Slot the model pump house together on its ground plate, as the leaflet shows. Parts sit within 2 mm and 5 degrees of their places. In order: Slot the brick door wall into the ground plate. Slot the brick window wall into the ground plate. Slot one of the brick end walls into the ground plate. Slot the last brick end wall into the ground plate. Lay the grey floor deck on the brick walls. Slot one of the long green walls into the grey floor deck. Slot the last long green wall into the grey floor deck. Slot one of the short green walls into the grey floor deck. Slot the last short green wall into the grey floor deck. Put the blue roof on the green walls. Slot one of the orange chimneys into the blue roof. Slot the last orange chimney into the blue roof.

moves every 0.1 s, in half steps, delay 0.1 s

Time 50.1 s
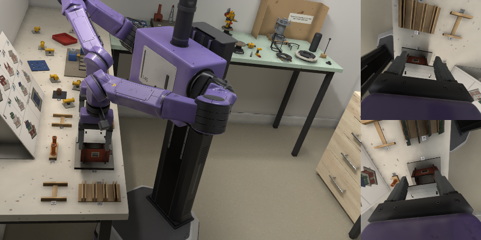C532 R460690534499600501598501521070e419607601 L470690492500600498402500478070e544622458

R506544506 L503546523e488520497
R504532498 L501534514e492516498
Le497510498
R504504493 L501506510
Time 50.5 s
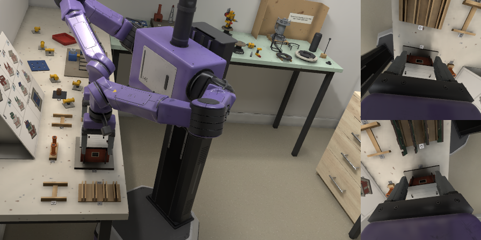C532 R461698537500600501598500521070e418609600 L470697495500600499402500479070e543625457

hold
L499500509
hold
R500498493 L497500510
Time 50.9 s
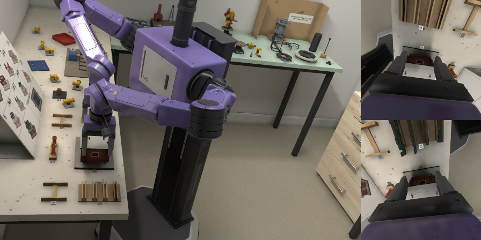C532 R461698537500600502598500521070e418609599 L471698495500600499402500479070e543625457

R500502493 L497504510
R500506493497500501500 L497510510503498502500
R500508493 L497512510
R501506491 L498510508
R498502492 L495504509
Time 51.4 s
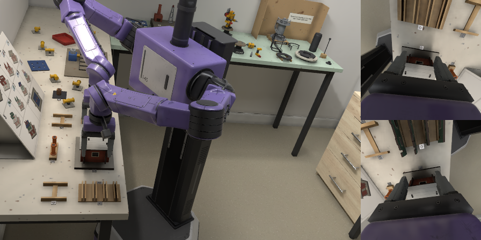C532 R461700537499600502598501521070e418610598 L470700495500600499402500478070e543626457

R494500490 L493502508
R492500490 L490502508
R492500490 L489502507
R494498490 L491500507503500502500
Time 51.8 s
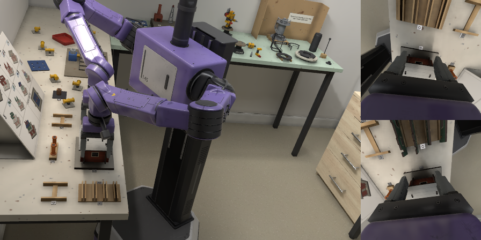C532 R460700537499600502598500522070e417610599 L469700495500600499402500478070e542626457

R496498491 L493498508
R496498491 L493500508
hold
R498500492 L495502509
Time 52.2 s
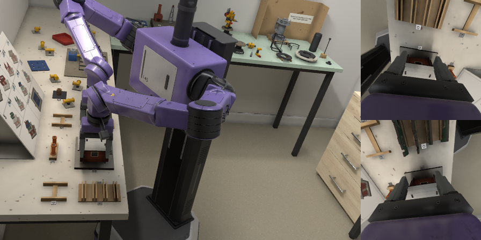C532 R459700536499600502598500522070e417610599 L469700495500600499402500479070e541626457

R502502492 L499504509
R506504494 L503504511
R509504493 L506506510
hold
hold
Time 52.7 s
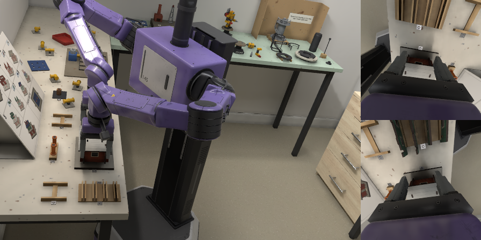C532 R460701537499600502598500521070e418610598 L470701495500600499402500479070e542627457

hold
hold
R498500499 L501502503
R499498506 L502500497
R496492511 L503494490
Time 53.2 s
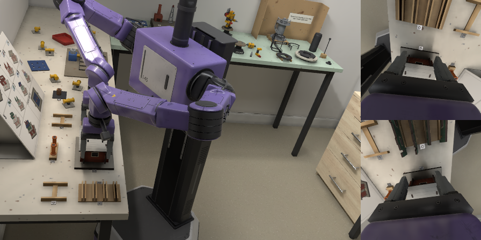C532 R460701537499600501598501521070e418610598 L470701495500600499402499479070e542627457

R496484514 L504484486
R497470512e498492524 L503470488
R499462509 L501460491
R499464506 L501464494
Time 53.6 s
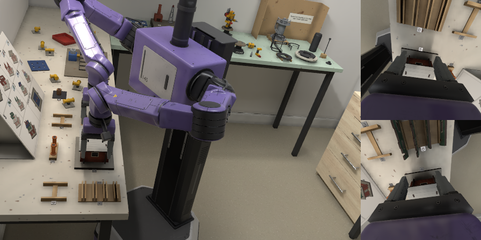C532 R460697539499600500598501521070e417608603 L471698493499600500402499478070e545625457

R500474504 L502474497e506494501
L501488498
hold
hold
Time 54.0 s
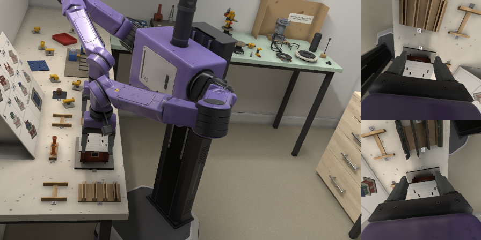C532 R460693540499600500598501521070e418607605 L471693492499600501402499478070e546624457

hold
R486496515500502500500 L493498519500500500460
R472490532500504500500 L486494543500500500460
R451484557500506500500 L473490577500500500460
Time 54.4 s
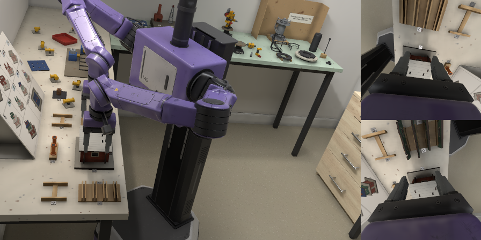C532 R458692542499600500598501520070e417607609 L470693495499600501402499478029e544623458

R433478574500510500500e484514614 L465488603e422478531
R424476585500512500500e488526632 L461486614e412478539
R421476588501512498500e496536637 L460486616500500500500e410478547
R422476589503512499500e508544637 L460486616e411476557
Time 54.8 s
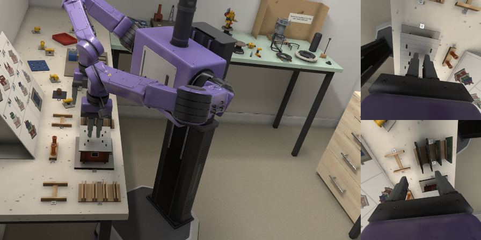C532 R444688556500600500599500514070e415611632 L463691515500600500402500478015e528619464

R424474590502512501500 L462488617500500500500e414478563
R428476592502512501500 L463488615e417482570
R428476595502512501500 L463486615e422486575
R433478598502512501500 L462488612e428488579
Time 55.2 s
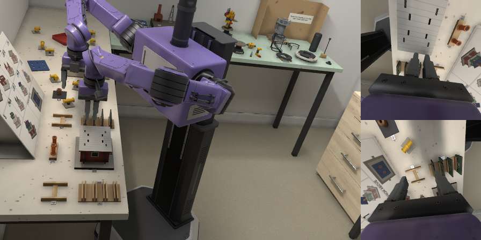C532 R431683573500600500600500506070e419623656 L456688536500600499402500478015e513615477

R439478601502512501500 L462492608e435494580
R444478604502512501500 L466510598e441502577
R447480606503512499500 L469530588e445518570
R452482606502512501500e564610549 L479556564e454532552
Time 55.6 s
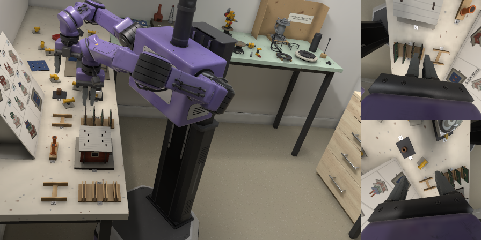C532 R421680590500600499600500499070e426641670 L450689553500600500402500478015e503614489

R455482608502512501500e570574546 L486574540e464542534
R461482609503512502500e577538547 L494578518e476542516
R468484606504512500500e576512545 L500570504e484538507
R476486593504510500500e567498539 L501550498
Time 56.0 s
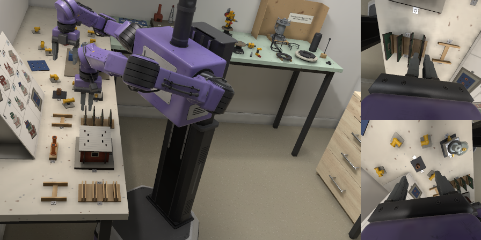C532 R413676612500600499600500491070e443658681 L447703561500600500402500478015e495622497

R481488577503508499500e554492530 L499534497
R488490553e537490520 L499518497500500500500
R491494534e523492511
R495498516502502501500e510494503
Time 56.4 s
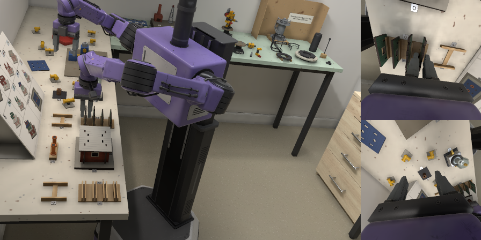C532 R410675623500600499599499488070e451657686 L447708561500600500402500478015e495625497

hold
L500500500
hold
hold
L500500500500500500485
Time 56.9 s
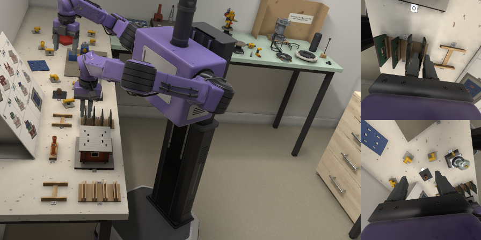C532 R410675624500600500599500487070e452657686 L447708561500600500402500478015e495624497

hold
hold
hold
L500492500
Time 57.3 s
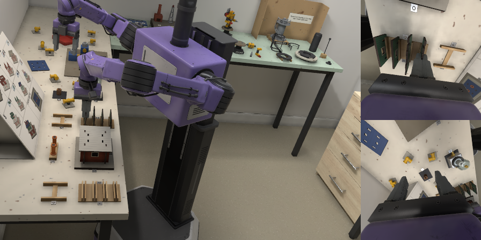C532 R410675624500600500599500487070e452657686 L447708561500600500402500478003e494624497

L500478500
L502456497
L503434490
L508426475499500502500e527462474
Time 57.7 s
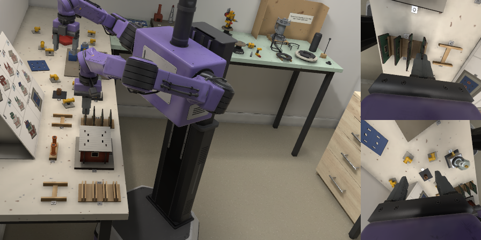C532 R410675624500600500599500487070e452657686 L447702560500600500402500478003e495622497

L515430455
L520444431500500504500
L525454410499500506500
L529460394498500508500e574482421
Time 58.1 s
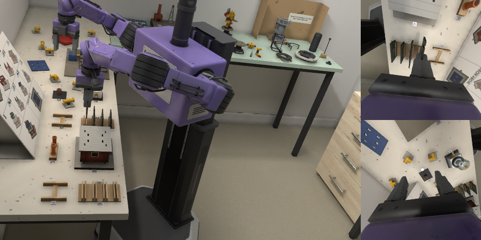C532 R410675624500600500599500487070e452657686 L450689549496600500402496478003e505614487

L532462386498500508500e583490419
L531464388499500506500e587496423
L529466394497500505500e584494436
L526474404497500505500e578500446
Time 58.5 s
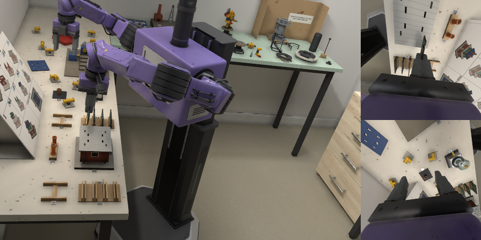C532 R410675624500600500599500487070e452657686 L456682529491600499403491478003e521612472

L523490416497500505500e568508454
L518514434498500503500e549520464
L512540456e524526475
L506548478499500502500e507526483
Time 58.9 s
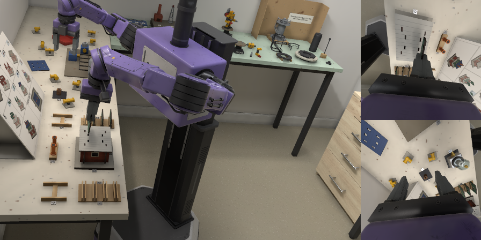C532 R410674624500600500599500487070e452657686 L460683516489599498403488479003e530615465

L502542492e498520492
L501526498e498514496
L500512500
hold
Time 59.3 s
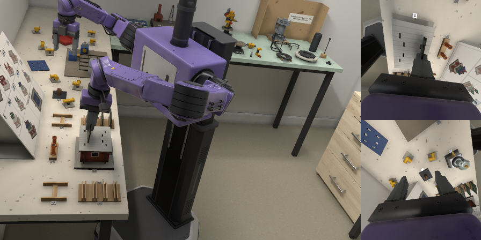C532 R410675624500600500599500487070e452657686 L460689515488599497403488479003e530618464

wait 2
L502504501
L501510503
L500512500
L500510500
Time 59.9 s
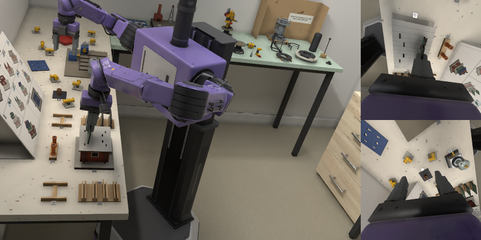C532 R410675624500600500599500487070e452657686 L460690515488599497403488479003e530619464

L503506499
L506502501
L508502502
L508502502
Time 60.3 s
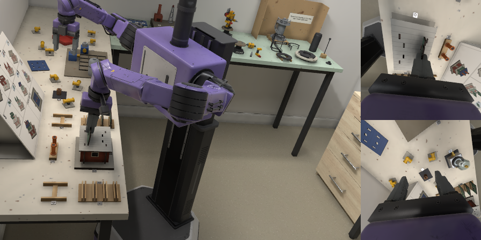C532 R410675624500600500599500487070e452657686 L460691515488599497403487479003e530619464

L508500502
L506500501499500497500
L503500499501500494500
L498502499503500488500
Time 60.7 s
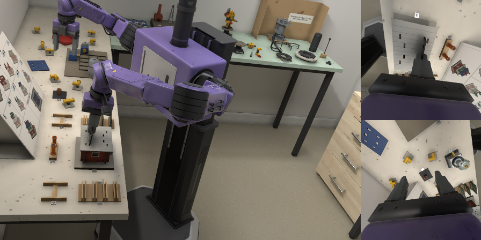C532 R410675624500600500599500487070e452657686 L461692515488599497403488479003e530619464

L494502499504500486500
L491504499504500486500
L491502499503500488500
L494502499501500491500
